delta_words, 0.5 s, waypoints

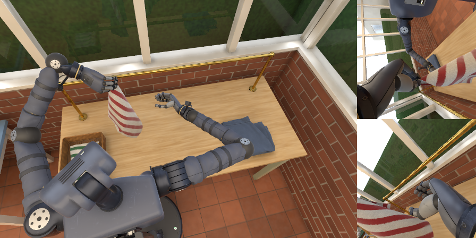R -88 926 641, -99 10 -3, -3 0 100, 40, tips 15 19 124, 21 75 125, 4 74 125, -12 75 121, -27 76 109. L -263 699 564, 57 64 52, -64 -5 77, 0, tips 15 -43 124, 21 -52 126, 4 -48 125, -13 -47 122, -27 -49 109. Base. Camera 1273, 3 87 50, 100 -3 0

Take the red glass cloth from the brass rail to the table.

R left 9 down 2 away 4 ccw 2 open 1t500500500m500499500r500500501l500500500 L right 4 down 1 near 8 cw 15t503479491i499515494m500506497r500500500l499499500 B500500500
